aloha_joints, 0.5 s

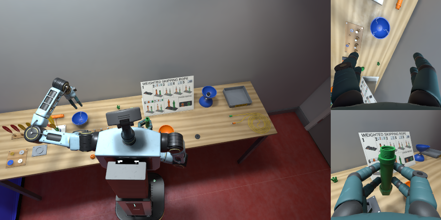R joints -1 18 -77 121 100 98 -12, 343 -63 197, 94 -31 -14, -31 -95 1, 20, tips 19 -16 130, 19 20 131, -19 19 130, -19 -17 130. L joints 40 88 -22 112 -91 92 52, 442 425 334, 27 0 -96, 83 50 23, 112, tips 19 66 131, 19 -66 131, -19 -66 131, -19 66 131. Torso joints 768. Base. Camera -420 -137 1541, 54 -3 -84, 0 -100 4
[0.691, 1.543, -0.385, 1.948, -1.583, 1.612, 0.915, 1.00, 0.019, 0.066, 0.131, 0.019, -0.066, 0.131, -0.019, -0.066, 0.131, -0.019, 0.066, 0.131, -0.014, 0.315, -1.349, 2.108, 1.738, 1.718, -0.215, 0.18, 0.019, -0.016, 0.130, 0.019, 0.020, 0.131, -0.019, 0.019, 0.130, -0.019, -0.017, 0.130, 0.768, 0.000, 0.000, 0.000]

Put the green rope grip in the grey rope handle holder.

[0.692, 1.543, -0.384, 1.955, -1.584, 1.615, 0.921, 1.00, 0.019, 0.066, 0.131, 0.019, -0.066, 0.131, -0.019, -0.066, 0.131, -0.019, 0.066, 0.131, -0.016, 0.320, -1.351, 2.115, 1.736, 1.719, -0.214, 0.05, 0.019, 0.008, 0.118, 0.019, -0.017, 0.109, -0.019, -0.017, 0.110, -0.019, 0.016, 0.112, 0.768, 0.025, 0.077, -0.017]
